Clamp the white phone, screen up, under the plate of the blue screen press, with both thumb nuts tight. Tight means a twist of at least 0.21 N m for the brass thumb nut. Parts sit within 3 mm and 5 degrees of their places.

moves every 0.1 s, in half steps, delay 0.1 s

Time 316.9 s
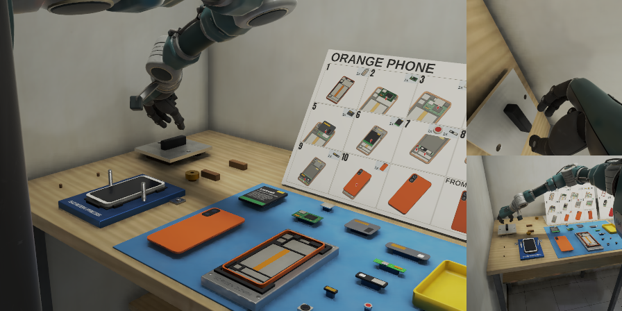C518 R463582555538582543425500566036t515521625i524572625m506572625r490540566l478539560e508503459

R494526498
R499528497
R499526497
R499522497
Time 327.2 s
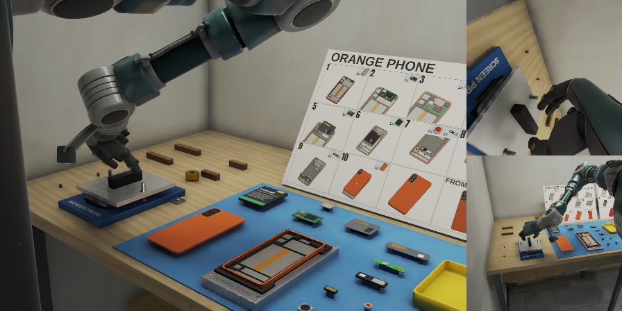C518 R449583490537581545426497567042t515518624i524575625m506575626r490541566l479540559e522501446

R554482547486526531500
R554494547484526530500
R554500547484528530500
R555504546482528529500
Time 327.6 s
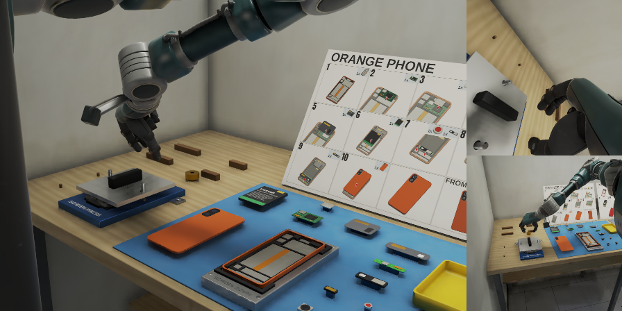C518 R459580499526592530441491580042t515518624i524575625m506575626r490541566l478539559e529496438

R554506547483528528500
R556508548482530525500
R553514545482530525500
R545522539483524521500
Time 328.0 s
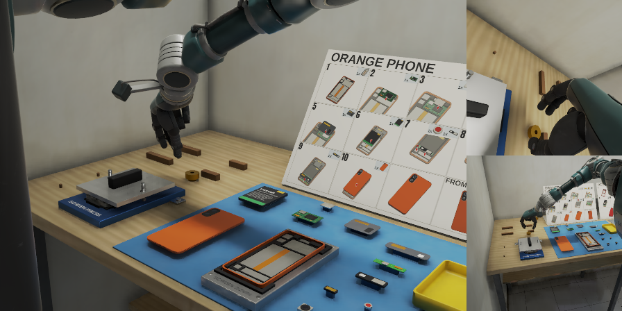C518 R470582509512598513460493591042t515518624i524575625m506575626r490541566l478539559e531494435

R536530529487520516500
R524534520489514511500
R517530511493510506500
R507516505
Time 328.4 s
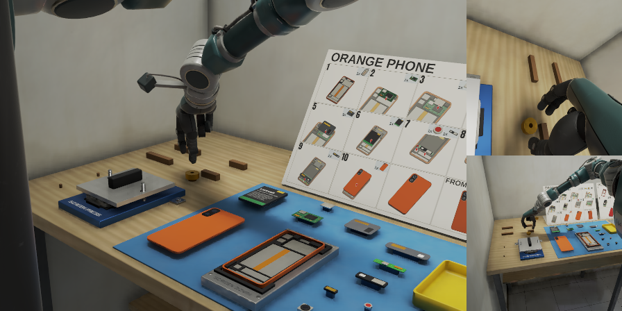C518 R477587516501600501475499597042t515518624i524575625m506575626r490541566l478539559e530495437

hold
hold
R500498496500500500500
hold
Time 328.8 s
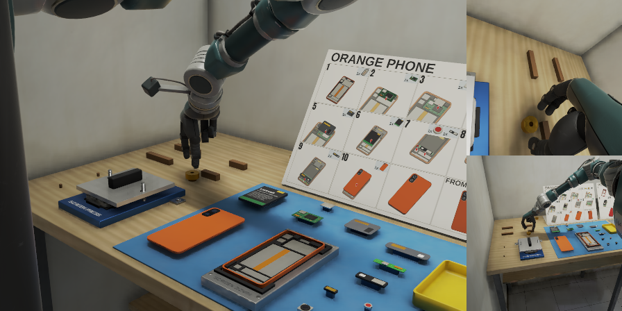C518 R478590517500600500477500597042t515518624i524575625m506575626r490541566l478539559e529496438

Ri500501500
Rt500496501i499506501m499495497
Rt499486502i496516502m499479485
Rt500477500i496525500m499472469
Rt500475497i494523497m500475456
